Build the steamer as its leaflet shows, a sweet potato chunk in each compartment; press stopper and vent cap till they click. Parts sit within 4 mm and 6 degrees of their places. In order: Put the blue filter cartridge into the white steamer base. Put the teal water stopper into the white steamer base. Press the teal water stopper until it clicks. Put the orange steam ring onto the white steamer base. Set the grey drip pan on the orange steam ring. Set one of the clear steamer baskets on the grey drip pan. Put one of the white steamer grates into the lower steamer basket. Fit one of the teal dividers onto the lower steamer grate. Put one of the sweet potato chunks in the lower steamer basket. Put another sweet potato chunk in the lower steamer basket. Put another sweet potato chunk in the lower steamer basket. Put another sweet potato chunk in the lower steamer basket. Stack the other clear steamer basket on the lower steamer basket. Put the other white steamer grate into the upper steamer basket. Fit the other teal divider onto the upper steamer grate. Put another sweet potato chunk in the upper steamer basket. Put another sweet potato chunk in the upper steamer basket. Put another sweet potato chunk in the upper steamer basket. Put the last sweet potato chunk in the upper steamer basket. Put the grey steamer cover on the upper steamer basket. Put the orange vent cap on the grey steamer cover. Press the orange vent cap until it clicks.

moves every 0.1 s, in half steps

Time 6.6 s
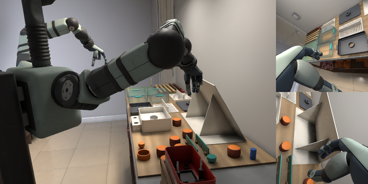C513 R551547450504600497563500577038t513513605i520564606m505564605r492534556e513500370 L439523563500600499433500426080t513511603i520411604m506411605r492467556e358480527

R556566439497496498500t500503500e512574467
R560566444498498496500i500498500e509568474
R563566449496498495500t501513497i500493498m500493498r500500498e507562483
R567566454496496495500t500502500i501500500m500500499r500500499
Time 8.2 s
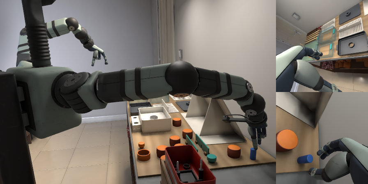C513 R601590426511599492556500583031t513517604i520562605m505562605r492534556e523519380 L439523562500600500433500426080t513511603i520411604m506411605r492467556e358480527

hold
hold
hold
R494496501
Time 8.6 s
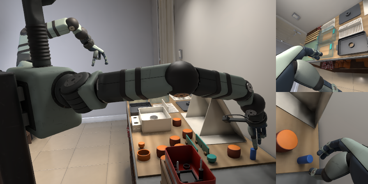C513 R601590426511599492557500583031t513517604i520562605m505562605r492534556e523519380 L439523563500600500433500426080t513511603i520411604m506411605r492467556e358480527

hold
R496496499
hold
hold
R497512508
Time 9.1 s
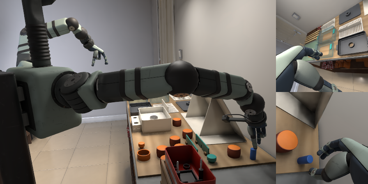C513 R601590426511599492557500582031t513517604i520562605m505562605r492534556e523519379 L439523563500600500433500426080t513511603i520411604m506411605r492467556e358480527

R498526513
R499536509
R498538503
R497524500
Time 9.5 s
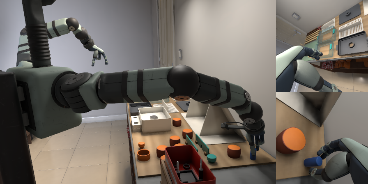C513 R601599428511599492557500582031t513517604i520562605m505562605r492534556e524522382 L439523563500600500433500426080t513511603i520411604m506411605r492467556e358480527

hold
hold
hold
hold
hold
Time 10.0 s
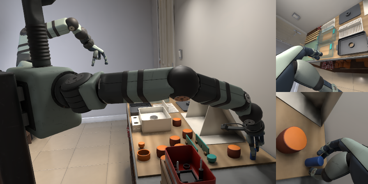C513 R601599428511599492556500583031t513517604i520562605m505562605r492534556e525523382 L439523563500600500433500426080t513511603i520411604m506411605r492467556e358480527

Rt500503500i500497500m500497500
Rt500507500i500494500m500494500
Rt500510500i500491500m500491500
Rt500505500i500495500m500495500
Rt500504499r500500499
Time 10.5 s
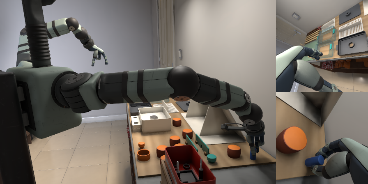C513 R601599428511599492556500583017t513525605i520554605m505554605r492534556e525523382 L439523563500600500433500426080t513511603i520411604m506411605r492467556e358480527

Rt501508498i500496499m500497499r500500497
Rt501512496i499494498m500496498
Rt501510497r500500498
Rt501510497i499492498m500496499r500500498
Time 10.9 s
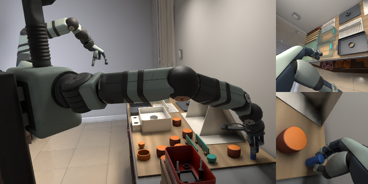C513 R601599428511599492556500583012t512528603i520555605m505552604r492534553e525523382 L439523563500600500433500426080t513511603i520411604m506411605r492467556e358480527

Rr500500498
Rt501505499i499493498m500499500r500500498
Rr500500498
Rr500500498
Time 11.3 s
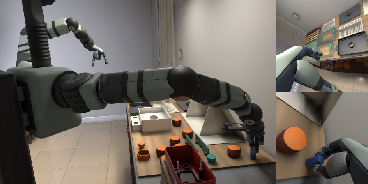C513 R601599428511599492556500583013t512527604i520554605m505551604r492534550e525523382 L439523563500600500433500426080t513511603i520411604m506411605r492467556e358480527

R496482499t502507498i499495499r500500498
R494454501
R481430506500498500500
R462416515500496500500i499494498r500501499
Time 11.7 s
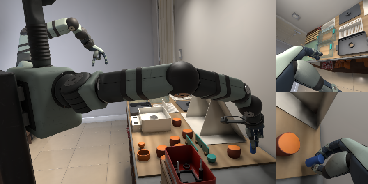C513 R599590429511599493556500583013t512527604i520555606m505551604r492534548e523518380 L439523563500600500433500426080t513511603i520411604m506411605r492467556e358480527

R440426526500492500500
R418450535500490503500t502508498i499493498m500498499
R408472543500490503500t502509497r500501499e483508461
R405484547502488501500t502510497i499492498m500497499
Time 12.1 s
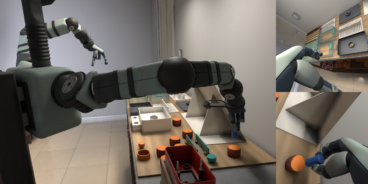C513 R583578436511599494550500586012t513527604i520554605m505551604r492535547e519516370 L439523563500600500433500426080t513511603i520411604m506411605r492467556e358480527

R404488549502488501500
R407486551502488501500t502510497i499491497
R407488554502488501500
R409488558502488501500
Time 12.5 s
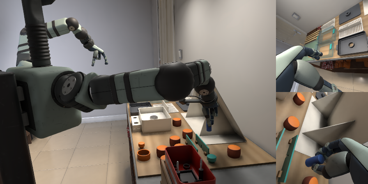C513 R562576447512599496542499591012t513528604i521554605m506550604r492536547e517517366 L439523563500600500433500426080t513511603i520411604m506411605r492467556e358479527

R413488560502488501500
R413488563502486501500
R413488563502486501500
R413488563502488501500
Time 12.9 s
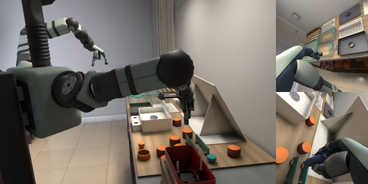C513 R543574461512599497533499594012t513528604i521554605m506550604r492536547e519510373 L439523563500600500433500426080t513511603i520411604m506411605r492467556e358479527

R416488566502488501500
R418490570502488501500e510462569
R423490573502488501500
R427488575502488501500
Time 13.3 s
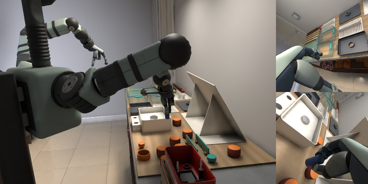C513 R525572476511599499524498597012t513528604i521554605m506550604r492536547e520501388 L439523563500600500433500426080t513511603i520411604m506411605r492467556e358480527

R428488576502486501500
R428490576502486501500
R431492579503488502500
R436494582504488501500e487488591
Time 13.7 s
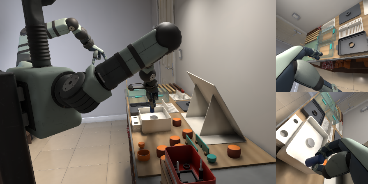C513 R509571494510599501515498599012t513528604i521554605m506550604r492536547e518493408 L439523563500600500433500426080t513511603i520411604m506411605r492467556e358480527

R440498585503488500500t503511497i498491497e483496593
R443500587502488501500e476498596
R446502586502488501500e472504591
R446504586503488500500e469512588
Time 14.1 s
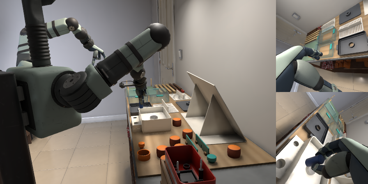C513 R496571514510599503505497600012t513527604i520554605m505550604r492536547e512492429 L439523563500600500433500426080t513511603i520411604m506411605r492467556e358479527

R451524576503490500500
R465552556502494501500
R480566535502496501500
R495564511
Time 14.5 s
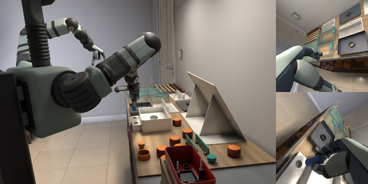C513 R488581528509600504500496600012t513527604i520554605m505550604r492536547e507499444 L439523563500600499433500426080t513511603i520411604m506411605r492467556e358479527

R500544497
R501518496
hold
hold
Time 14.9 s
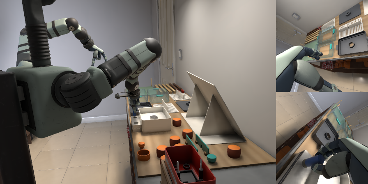C513 R488587528509599504499496600012t513527604i520554605m505550604r492536547e508503446 L439523563500600500433500426080t513511603i520411604m506411605r492467556e358479527

hold
hold
hold
R502498494
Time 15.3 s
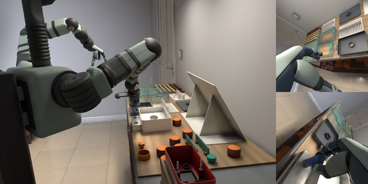C513 R488587528509599504499496600012t513527604i520554605m505550604r492536547e508503446 L439523563500600499433500426080t513511603i520411604m506411605r492467556e358479527

R502498494
hold
hold
R501500496
R501504496
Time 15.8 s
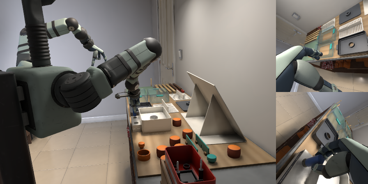C513 R488587527509599504499496600012t513527604i520554605m505550604r492536547e508503445 L439523563500600499433500426080t513511603i520411604m506411605r492467556e358479527

R500510497
R500510497500500503500
R500510497
R501510496
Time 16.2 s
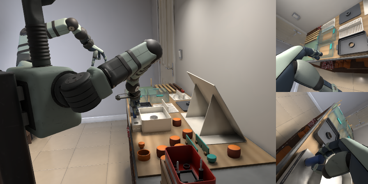C513 R488589527508600504499496600012t513527604i520554605m505550604r492536547e509505446 L439523563500600499433500426080t513511603i520411604m506411605r492467556e358479527

R501510496
R500510497
R499514494
R501512496
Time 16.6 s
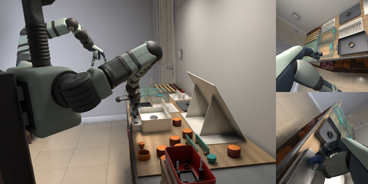C513 R488592527508600504499496600012t513528604i520554605m505550604r492536547e509506446 L439523563500600499433500426080t513511603i520411604m506411605r492467556e358479527

R501510496
R501510496
R499510494
hold
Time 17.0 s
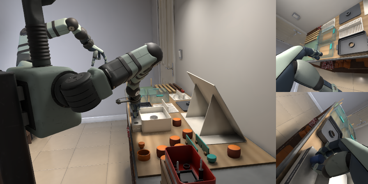C513 R488594527508600505500496600011t513528604i521555605m506550604r492536547e509508447 L439523563500600499433500426080t513511603i520411604m506411605r492467556e358479527

Rt502510497i498489497m500499500
hold
hold
Rt501505498i499494498
R500500497t500501500i500499500m500499500
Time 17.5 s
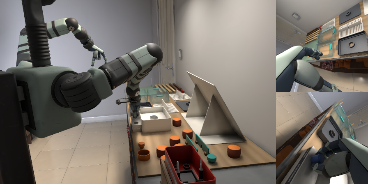C513 R488595527508600505500495600012t514528604i521555605m506551604r492536547e509508447 L439523563500600499433500426080t513511603i520411604m506411605r492467556e358479527

Rt500499500i500501500m500501500
hold
Rt500499500i500501500m500501500
Rt500499500m500502500
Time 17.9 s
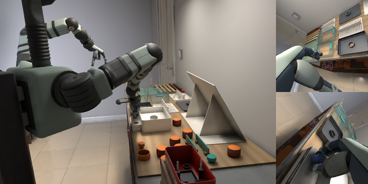C513 R488595527508600504499496600015t513527604i521557606m506552604r492536547e509508447 L439523563500600500433500426080t513511603i520411604m506411605r492467556e358479527

R500498497t500495500i500504500m500505500
Rt500488500i499508499m500510500r500499504
Rt500483500i499510500m500512501
Rt500481500i499509500m500511501r500499505
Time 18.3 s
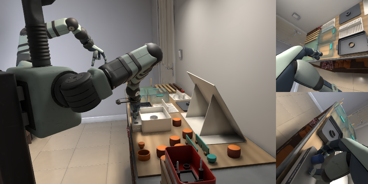C513 R488595527508600504499496600038t513514604i520566605m506563605r492535550e509508447 L439523563500600499433500426080t513511603i520411604m506411605r492467556e358479527

Rt500485499i500504500r500499505
Rt500490499
Rt499498500
Rt499505501r500500501
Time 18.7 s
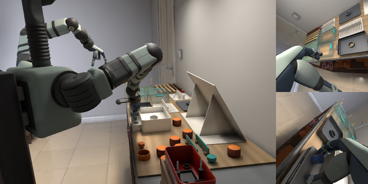C513 R488595527508600504499496600052t513503604i520568605m506568605r492534555e509508447 L439523563500600499433500426080t513511603i520411604m506411605r492467556e358479527

Rt500507501
Rt500507501
Rt500505500
Rt500504500
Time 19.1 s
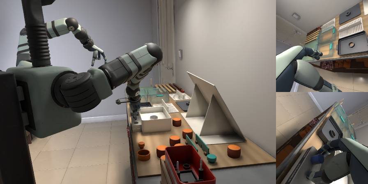C513 R488595527508600504499496600045t512510605i520568605m506568605r492534555e509508447 L439523563500600500433500426080t513511603i520411604m506411605r492467556e358479527

R500486497t501503500e503502495
R500460497
R509440487500502500500t501500500
R522434466500506500500t500499500
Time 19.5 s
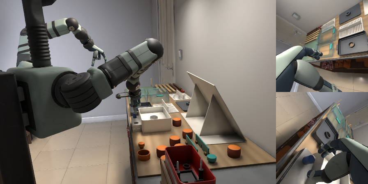C513 R489585526508600504501496600043t513512605i520568605m506568605r492534555e510504444 L439523563500600499433500426080t513511603i520411604m506411605r492467556e358480527

R536446442500512500500
R551472426498516499500
R559492417498518499500
R560498415498518499500e532498424
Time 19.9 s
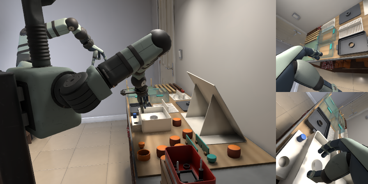C513 R501580509509600503513496599044t513511605i520568605m506568605r492534555e515497429 L439523563500600500433500426080t513511603i520411604m506411605r492467556e358480527

R559498414498518499500e529504422
R559500414498518499500
R559500414498518499500
R559502414496518499500
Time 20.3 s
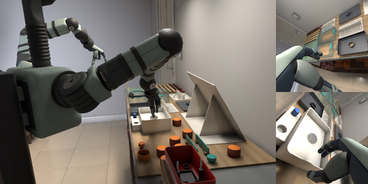C513 R515580491510600500527497596044t513511605i520568605m506568605r492534555e520498411 L439523563500600499433500426080t513511603i520411604m506411605r492467556e358480527

R558506416496520499500
R558510416498520499500
R559510417498518499500e506534413
R559512414497518498500
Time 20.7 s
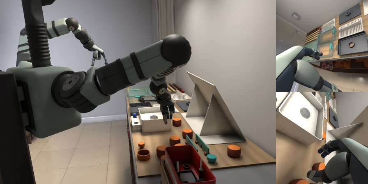C513 R528582473510599497541498591044t513511605i520568605m506568605r492534555e522503391 L439523563500600499433500426080t513511603i520411604m506411605r492467556e358480527

R558514416497518498500
R558512416498518499500
R558510416498518499500
R558512416497518498500
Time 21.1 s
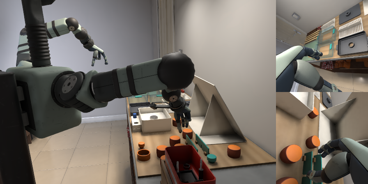C513 R542585454511599495553499585044t513511605i520568605m506568605r492534555e519513372 L439523563500600500433500426080t513511603i520411604m506411605r492467556e358480527

R558514416497520498500
R557514417497520500500
R557512417497518500500
R557512417497518498500
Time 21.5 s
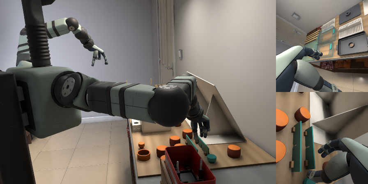C513 R555588436510599492564500576044t513511605i520568605m506568605r492534555e513529358 L439523563500600500433500426080t513511603i520411604m506411605r492467556e358480527

R547516428497516498500
R530526450498510499500
R514526473498506499500
R504512491
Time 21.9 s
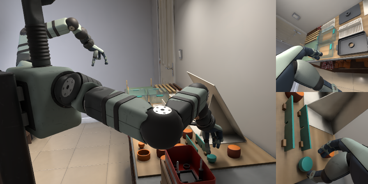C513 R562593426510599491570500572044t513511605i520568605m506568605r492534555e508540354 L439523562500600500433500426080t513511603i520411604m506411605r492467556e358480527

hold
hold
hold
R497498498
R497500498
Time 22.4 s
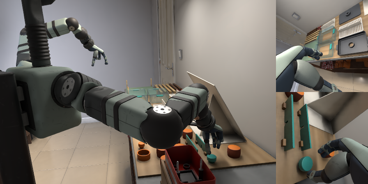C513 R562593426510599490570500572044t513511605i520568605m506568605r492534555e508540354 L439523563500600500433500426080t513511603i520411604m506411605r492467556e358479527

R495514497
R492530497500502500500
R493534495
R495532497
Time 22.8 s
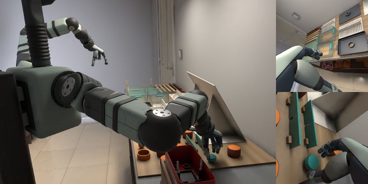C513 R561599426509599490570500571044t513511605i520568605m506568605r492534555e507542353 L439523563500600500433500426080t513511603i520411604m506411605r492467556e358479527

R498520499
hold
hold
hold
R496498499
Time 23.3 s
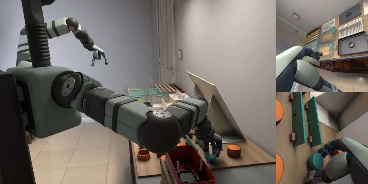C513 R561602426510599490570500571044t513511605i520568605m506568605r492534555e507542353 L439523563500600500433500426080t513511603i520411604m506411605r492467556e358479527

Rt500501500i500499500m500498500
Rt500505500i500495500m500495500
Rt500508500i500492500m500492500
Rt500511500i500490500m500495500
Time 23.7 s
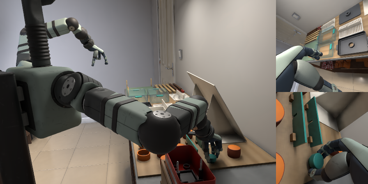C513 R561602426510599490570500571032t513517605i520562605m506562605r492534555e507542353 L439523563500600500433500426080t513511603i520411604m506411605r492467556e358480527

Rt500504500i500495500m500495500
Rt500499500i500499500m500499500
Rt500504499i499497499m500498499
Rt501510498i499495499m500496499r500500498
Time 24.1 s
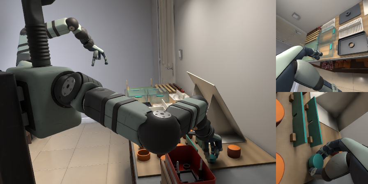C513 R561602426510599490570500571029t513518605i520560605m506559605r492534555e507542353 L439523563500600500433500426080t513511603i520411604m506411605r492467556e358479527

Rt501513497i499494499m500495498
Rr500500497
Rt501513497i499492498m499493498
Rr500500498
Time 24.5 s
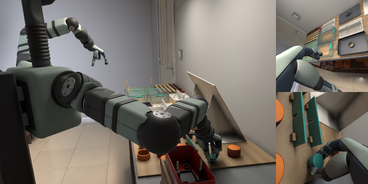C513 R561602426510599490570500571027t513520604i520560605m505559605r492534552e507542353 L439523563500600500433500426080t513511603i520411604m506411605r492467556e358479527

Rr500500498
Rr500500498
hold
R497498500r500500498
R494498501
hold
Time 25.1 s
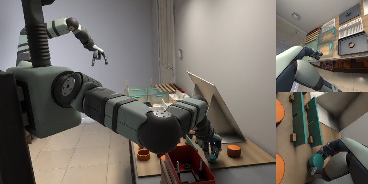C513 R561602426510599490570500571027t513519604i520560605m505558605r492534549e507542353 L439523563500600500433500426080t513511603i520411604m506411605r492467556e358479527

Rm500495499r500501499
hold
hold
R497470500
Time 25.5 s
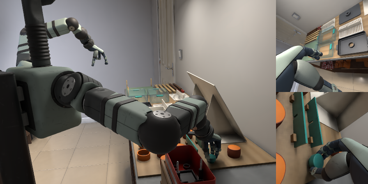C513 R561602426510599490570500571027t513519604i520560605m505558605r492535548e507542353 L439523563500600500433500426080t513511603i520411604m506411605r492467556e358479527

R497438500m500494498r499501499
R497414505501498498500
R495406514
R486424544500492500500
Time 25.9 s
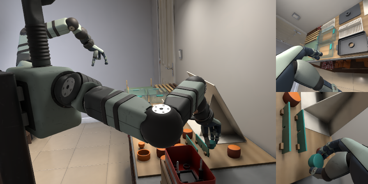C513 R561585427510599491570499572027t513519604i520560605m505558605r491536547e509538354 L439523562500600500433500426080t513511603i520411604m506411605r492467556e358479527

R477448577500484500500
R471470592500482500500e538410554
R464482595500480500500e532416565
R455486593500478500500e526422567
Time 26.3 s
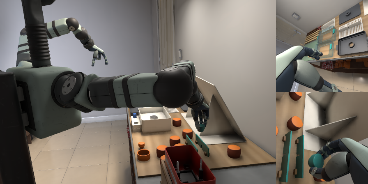C513 R554578446511599492560500580027t513519604i520560605m505558605r491536547e517518366 L439523563500600500433500426080t513511603i520411604m506411605r492467556e359480527

R452482591500480500500e522436572
R447486588502480501500e518448574
R446488586502478501500e514456574
R442486584500478500500
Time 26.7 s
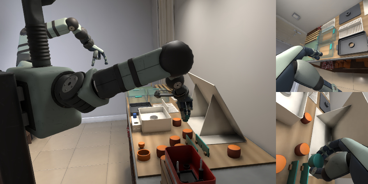C513 R543575466512599493546500589027t513519604i520560605m505558605r491536547e521506382 L439523563500600500433500426080t513511603i520411604m506411605r492467556e358480527

R437486581500478500500
R433484577501478498500
R429484572503480500500
R424486569502480501500
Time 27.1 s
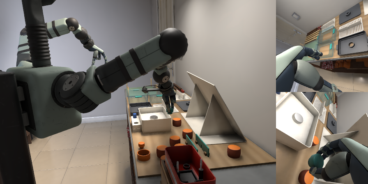C513 R528572484514599495531500595027t513519604i520560605m505558605r491536547e520498399 L439523563500600500433500426080t513511603i520411604m506411605r492467556e358480527

R423488566500478500500e492482570
R420490561500478500500e490488569
R414496554500480500500
R410498551500480500500
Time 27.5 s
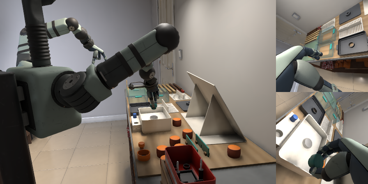C513 R510571498514599497515501599027t513519604i520560605m505558605r491536547e517493414 L439523563500600500433500426080t513511603i520411604m506411605r492467556e358479527

R410500546500480500500
R412510540502482501500
R424528531502484501500
R453554518500490500500e498532550
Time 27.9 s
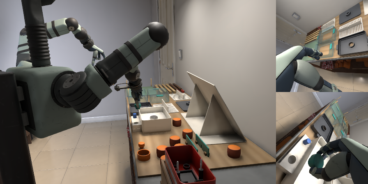C513 R491574507514599499501501600027t513519604i520560605m505558605r491536547e512492429 L439523563500600500433500426080t513511603i520411604m506411605r492467556e358480527

R485572504
R500570497
R501556496t500513497i499493499
R501530496
